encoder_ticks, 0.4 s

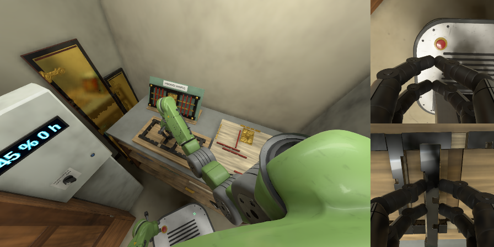R joints -10 8 47 56 123 147 90, 552 -107 842, -1 4 -100, 75 66 2, 11, tips 18 -12 146, 18 14 145, -18 13 146, -18 -14 146. L joints -27 -35 6 86 18 -66 136, 158 158 492, 0 0 -100, 0 -100 0, 0, tips 18 9 146, 18 -4 146, -18 -6 146, -18 7 146. Torso joints 659. Base. Head -22 50. Camera 103 -29 1501, 59 -24 -77, -38 -92 0
1938,2144,2585,2687,3451,3716,3072,11,18,-12,146,18,14,145,-18,13,146,-18,-14,146,1736,1651,2113,3021,2253,1295,3590,0,18,9,146,18,-4,146,-18,-6,146,-18,7,146,659,0,0,2048,1793,2621

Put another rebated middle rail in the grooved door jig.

1897,2236,2488,2677,3513,3651,3167,0,18,13,131,18,-22,123,-18,-23,123,-18,24,122,1735,1650,2113,3022,2253,1296,3590,0,18,6,145,18,-1,145,-18,-3,144,-18,3,144,659,0,0,2048,1793,2621
